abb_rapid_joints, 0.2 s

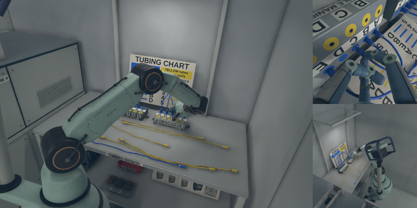R joints 40 49 73 69 69 -121, 591 -253 82, 57 58 -58, 43 38 82, 14, tips 0 28 100, 7 2 144, -8 4 143. Torso joints 252. Base. Camera -447 -423 712, 84 22 -49, 28 -96 4
MoveAbsJ [40.1,48.9,73.2,68.6,68.8,-120.9], vmax, fine, tool0;
g_MoveTo 13.8;
Set_thumb [0.0,28.2,100.4];
Set_index [7.1,2.2,143.8];
Set_middle [-8.3,3.5,143.4];
Set_torso [252.5];
Set_base [0.0,0.0,0.0];

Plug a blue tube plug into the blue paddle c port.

MoveAbsJ [40.1,49.0,73.1,68.5,68.7,-120.7], vmax, fine, tool0;
g_MoveTo 0.2;
Set_thumb [0.0,28.1,100.5];
Set_index [-4.7,-0.2,137.0];
Set_middle [3.6,-0.4,136.0];
Set_base [-0.1,0.1,0.0];
